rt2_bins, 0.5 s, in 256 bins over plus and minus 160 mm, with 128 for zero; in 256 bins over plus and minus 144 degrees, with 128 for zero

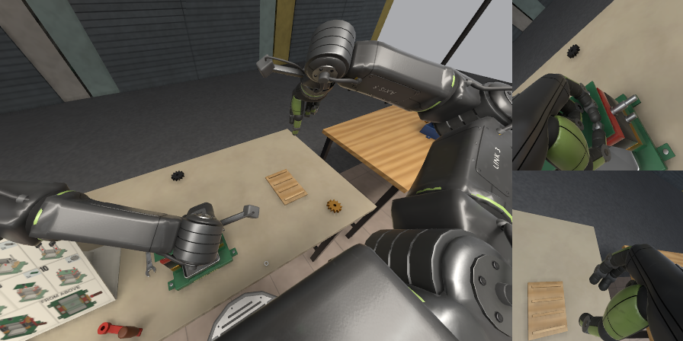R 414 -335 1156, 1 1 -100, 82 -57 1, 38, tips 15 21 124, 23 74 125, 6 73 125, -10 40 66, -21 39 59. L 332 -27 954, 0 0 -100, -100 2 0, 2, tips 17 -34 106, 20 -57 108, 7 -45 63, -10 -42 57, -22 -41 51. Base. Head -28 47. Camera 91 -39 1422, 60 -32 -73, -47 -88 0

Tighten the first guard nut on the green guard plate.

0 128 128 128 128 128 128 154 128 128 128 128 128 128 128 128 128 128 128 128 128 128 128 129 127 128 128 128 85 255 127 134 131 127 123 131 128 128 128 128 127 127 128 128 128 128 128 128 128 128
